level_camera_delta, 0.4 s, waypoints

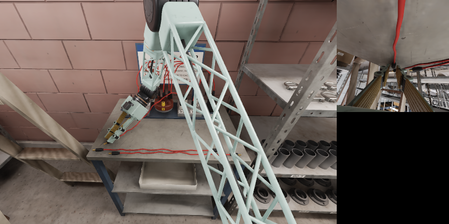R -313 577 545, -62 57 -54, 65 0 -76, 25. Base. Head -12 37. Camera 612, 0 60 80, 100 0 0

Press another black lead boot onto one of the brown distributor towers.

R499506499500500500500 B500500500 E500500
